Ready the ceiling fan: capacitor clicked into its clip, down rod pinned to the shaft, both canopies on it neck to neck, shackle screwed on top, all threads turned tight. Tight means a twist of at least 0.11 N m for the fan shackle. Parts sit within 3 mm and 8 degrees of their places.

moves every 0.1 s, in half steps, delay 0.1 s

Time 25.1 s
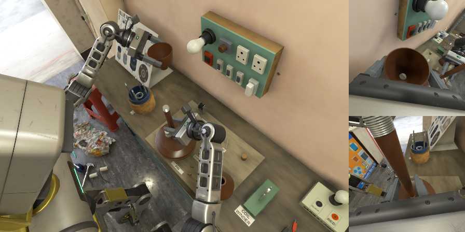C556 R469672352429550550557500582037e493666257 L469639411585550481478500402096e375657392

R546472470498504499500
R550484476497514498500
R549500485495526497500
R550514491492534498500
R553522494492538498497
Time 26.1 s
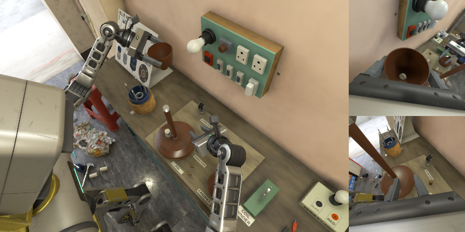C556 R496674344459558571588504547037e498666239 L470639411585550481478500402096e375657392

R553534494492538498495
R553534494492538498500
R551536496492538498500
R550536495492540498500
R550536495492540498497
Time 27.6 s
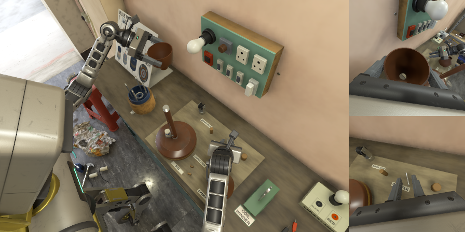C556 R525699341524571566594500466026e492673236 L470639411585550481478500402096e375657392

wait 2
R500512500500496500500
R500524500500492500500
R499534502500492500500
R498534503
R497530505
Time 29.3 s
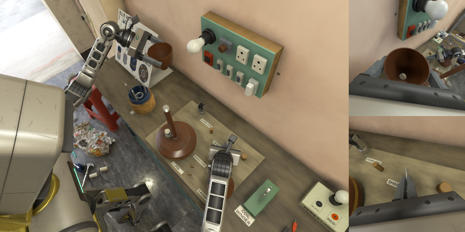C556 R524709342521571568596500470005e490675237 L470639411585550481478500402096e375657392

hold
R500482500501500503500
R494464499503500507500
R472452497507500519500
R448452494509502531500
R431458491510502537500
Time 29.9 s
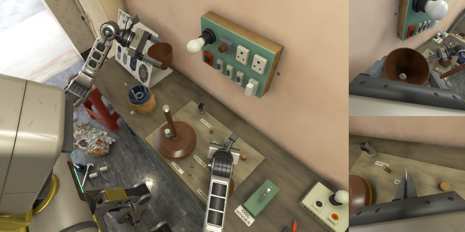C556 R520701342514570570595511470005e491674236 L470639411585550481478500402096e375657392

R421468487511502535500
R418476488513502536500
R418480488512502538500
R419482486512502538500
R419482486513502536500
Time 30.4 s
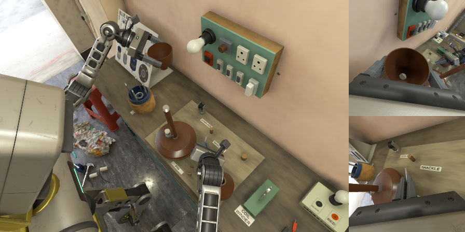C556 R499694339493563577585545471005e487679229 L470639411585550481478500402096e375657392

R419484486513502536500
R421484487513502536500e458530477
R421484487512502538500
R425484489513502536500
R432486496512502533500
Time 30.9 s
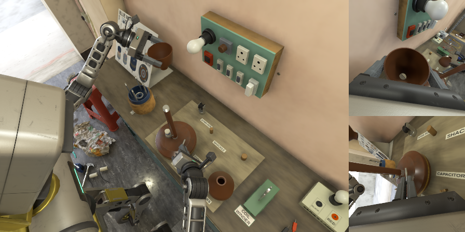C556 R478689335476548584563574476005e477686223 L470639411585550481478500402096e375657392

R444488503510500530500
R465492511508500521500
R485496517506500513500
hold
R500500504
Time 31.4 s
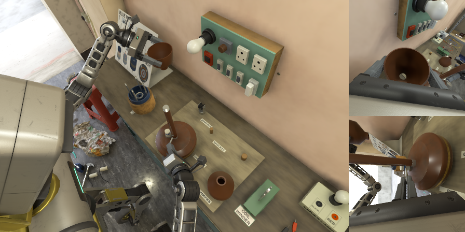C556 R467687337468535588547587483005e469690222 L470639411585550481478500402096e375657392

hold
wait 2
R503500502
R503500507
R504500509
R503500511
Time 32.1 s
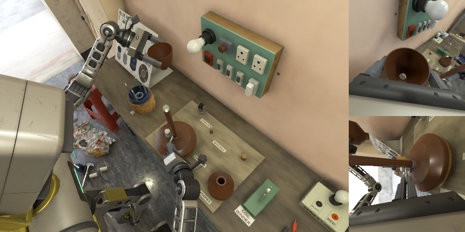C556 R468687338468535588547587483005e469690223 L470639411585550481478500402096e375657392

R505500510
R505500510
R504502509
R503502511
R504500512
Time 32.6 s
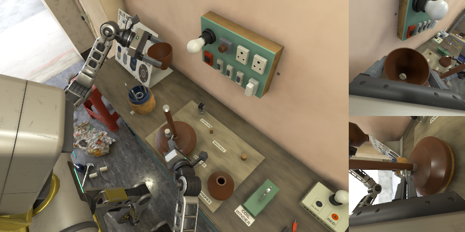C556 R469687341468535588547587483005e470690226 L470639411585550481478500402096e375657392

R505500510
R504500509
R503500511
R503500511
R504500509500502500500
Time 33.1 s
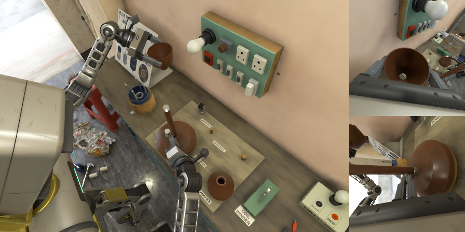C556 R470687344468535588547586483005e471690229 L470639411585550481478500402096e375657392

R504500505503506499500
R502500501508514498500
R500500500512522496500
R503498499515528495500
R505498499518530494500
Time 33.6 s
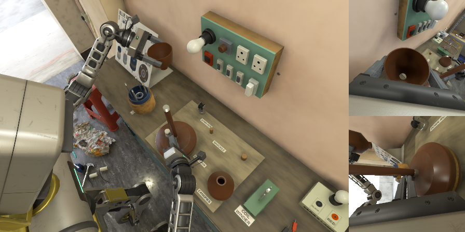C556 R470687345479530593547587482005e466692228 L469639411585550481478500402096e375657392

R505496499518530494500
R505496499513526494500
R505496499509520496500
R506496501508514498500
R508496507
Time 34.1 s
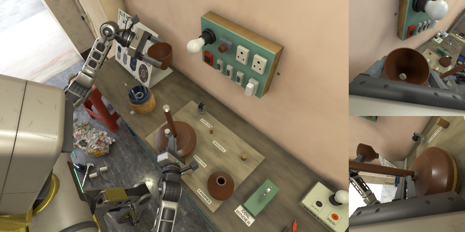C556 R470687344500520598547587482005e450697225 L469639411585550481478500402096e375657392

R508498510
R509498512
R506498509
hold
hold
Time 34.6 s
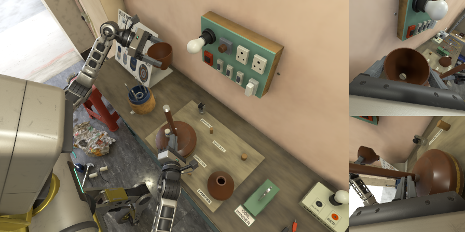C556 R471687346502519598547587482005e449697226 L469639411585550481478500402096e375657392

hold
hold
R503498502
hold
hold
R503498502
hold
hold
R500500500500500500500
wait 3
R500500500500500500510
hold
R500498500
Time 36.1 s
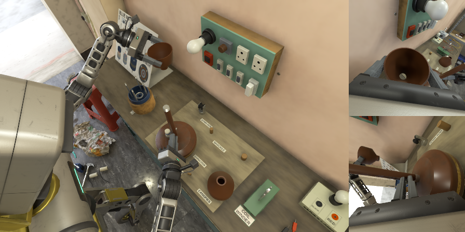C556 R472687347502519598547587482015e449697227 L470639411585550481478500402096e375657392

hold
hold
R500498481
R501494463499500497500
R510492450495498490500
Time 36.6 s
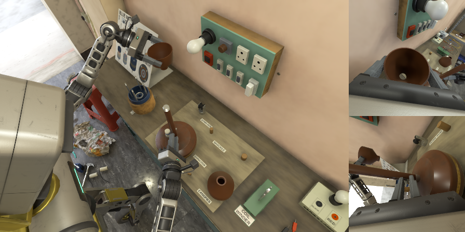C556 R472686345502519598547587482015e449697226 L470639412585550481478500402096e375657392

R517492445489494479503
R529492441484494472500
R537492438484494469510
R541492436484492469500e562462440
R543492437482492468509e565454436
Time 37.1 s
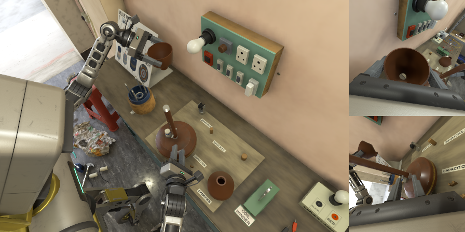C556 R477684330503528596563574476028e456693212 L470639411585550481478500402096e375657392

R545494438482492468500e557450441
R546494439482492468510
R546492439484492469500
R547492438484492469510
R549494439482492468500
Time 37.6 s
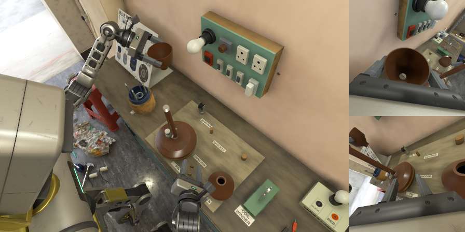C556 R489682313506542590583547472047e471679196 L470639411585550481478500402096e375657392

R551494440482492468505
R550494441484494469500
R550496444484494469500
R551500451484494472500
R548506464487494476500
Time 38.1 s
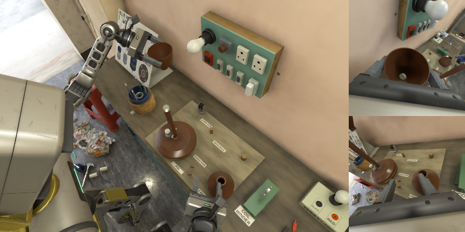C556 R503680297515553583595516473062e478661181 L470639411585550481478500402096e375657392

R534510483490496482500
R519512500493498489500
R509508505
hold
R499500502500500500500
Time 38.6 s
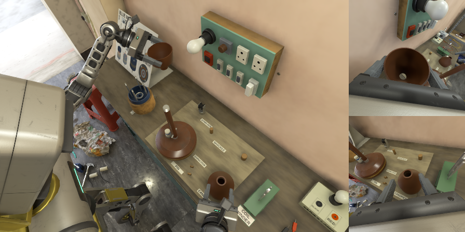C556 R511682293520557579597500475062e480656180 L470639411585550481478500402096e375657392

hold
hold
hold
R504510512
R508520526
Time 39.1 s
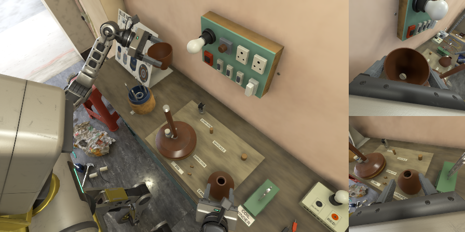C556 R511683293520557579597500475062e480656180 L470639411585550481478500402096e375657392

R509526536
R509528536
R507522530
R505516522
R503508511
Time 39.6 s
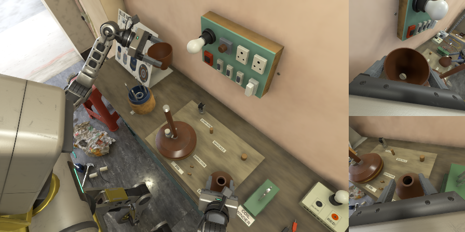C556 R513689302520557579597500475062e480667189 L470639411585550481478500402096e375657392

R501502505
hold
R500500500500500500468
hold
hold
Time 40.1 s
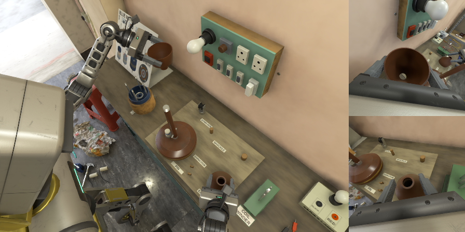C556 R513690303520557579597500475046e481668191 L470639411585550481478500402096e375657392

hold
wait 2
R500480500
R500456500
R499434502499498497500
R499420506500496493500
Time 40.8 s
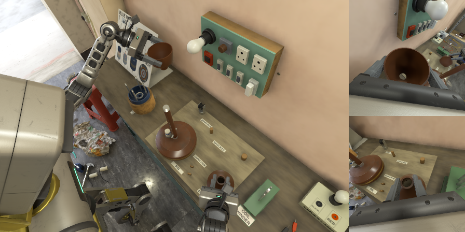C556 R513685303520558579597500475033e482667191 L470639411585550481478500402096e375657392

R493408519497494489500
R486400531497492486500
R478396540497490489500
R475398545498490492500
R470402550498490492500
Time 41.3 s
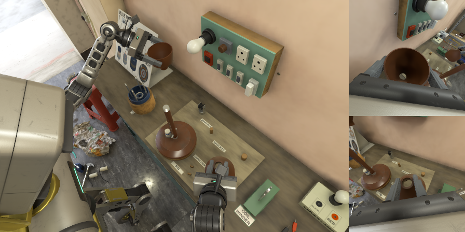C556 R510661309521557579598491481033e493663201 L470639411585550481478500402096e375657392

R465404554500488493500
R460406558499488495500
R456412560498488496500
R451416561499488497500
R445422563501488498500
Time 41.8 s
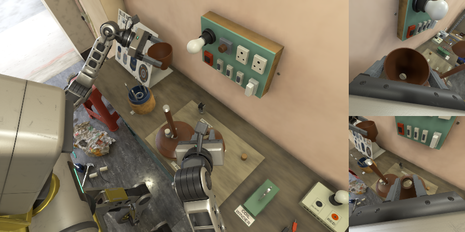C556 R500635323516558580599485492033e506653228 L470639411585550481478500402096e375657392

R439430566502488501500
R435438568501488503500
R433452567501488505500
R434466563502488508500
R435484557502488513500
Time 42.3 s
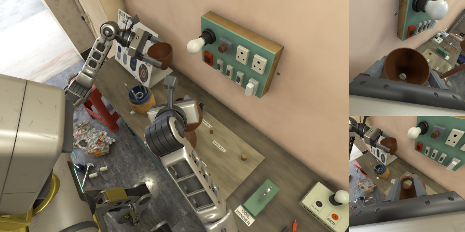C556 R484618341506558581599486503033e507638254 L470639411585550481478500402096e375657392

R439498550501488517500
R459508533502492515500
R481512516502494513500
hold
R498502499
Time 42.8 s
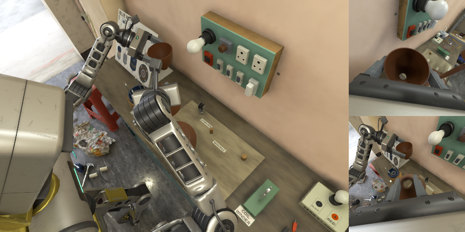C556 R471617352491557582599499512033e502638264 L470639411585550481478500402096e375657392

R498500499
hold
hold
R500518500499500502500
R500538500
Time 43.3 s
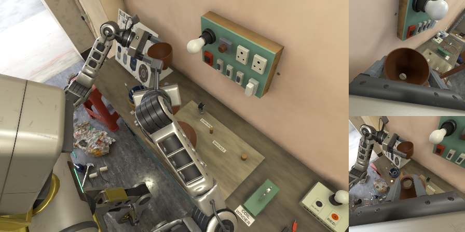C556 R471618352490557582599500512033e502638264 L470639411585550481478500402096e375657392

R502556501
R502562501
R502564501
R500560500498500499500
R500548500
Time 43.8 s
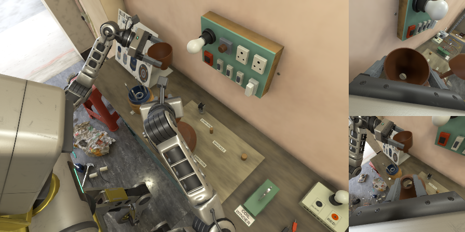C556 R471633352490557581599500512033e502648260 L470639411585550481478500402096e375657392

R499532502
R500526500
R500528500e492524493
R500544500
R500564500
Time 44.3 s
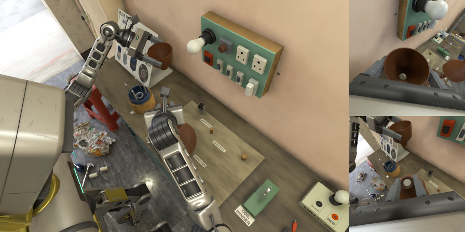C556 R471643353490558581599500512033e500655256 L470639411585550481478500402096e375657392

R501580498
R498586499
R500588500
R500582500
R500568500
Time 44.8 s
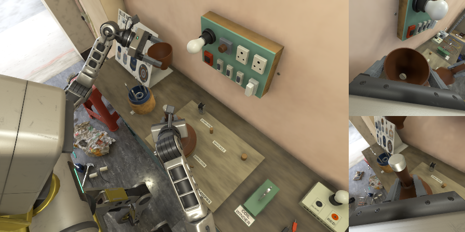C556 R471665353490558581599500512033e496666248 L470639411585550481478500402096e375657392

R500550500
R500534500
R501522498
R501510498
hold
